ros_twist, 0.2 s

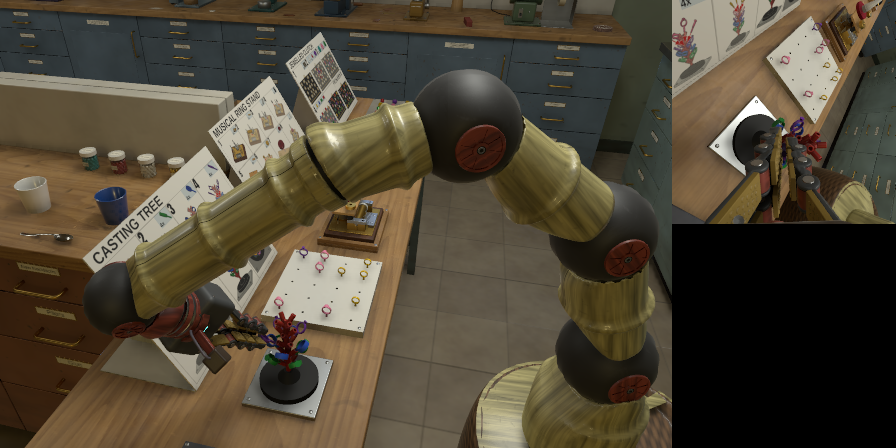R 545 32 995, -26 -63 -73, -55 -53 65, 4. Base. Camera 281 589 1594, 19 -81 -55, -97 -23 0

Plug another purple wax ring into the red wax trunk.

twist: {linear: {x: -0.001, y: -0.009, z: -0.003}, angular: {x: 0.00, y: 0.00, z: 0.00}}
gripper: {position: 0.000}
cmd_vel: {linear: {x: 0.000, y: 0.000}, angular: {z: 0.00}}
